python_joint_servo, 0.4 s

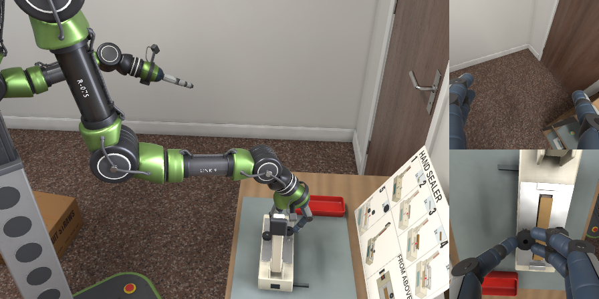R joints 23 0 82 -8 -42 -168, 485 -404 112, 1 -1 -100, -86 52 -1, 16, tips 0 -17 144, 12 17 146, -12 15 146. L joints -2 -29 122 39 -38 70, 470 205 301, 78 26 -57, 31 -95 0, 126, tips 0 75 145, 12 -74 147, -12 -74 147. Torso joints 813. Base. Camera -88 -1039 1010, 41 69 -60, 84 -54 -3
right.servo_j([0.400, 0.001, 1.431, -0.140, -0.734, -2.929])
right.gripper.move(0.016)
right.move_thumb(0.000, -0.017, 0.144)
right.move_index(0.012, 0.017, 0.146)
right.move_middle(-0.012, 0.015, 0.146)
left.servo_j([-0.027, -0.510, 2.133, 0.684, -0.670, 1.214])
left.gripper.move(0.126)
left.move_thumb(0.000, 0.075, 0.145)
left.move_index(0.012, -0.074, 0.147)
left.move_middle(-0.012, -0.074, 0.147)
torso.move(0.813)
base.move(0.000, 0.000, 0.000)

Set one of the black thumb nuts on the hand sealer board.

right.servo_j([0.321, 0.009, 1.422, -0.235, -0.763, -2.782])
right.gripper.move(0.002)
right.move_thumb(0.000, -0.008, 0.141)
right.move_index(0.012, 0.010, 0.143)
right.move_middle(-0.012, 0.010, 0.144)
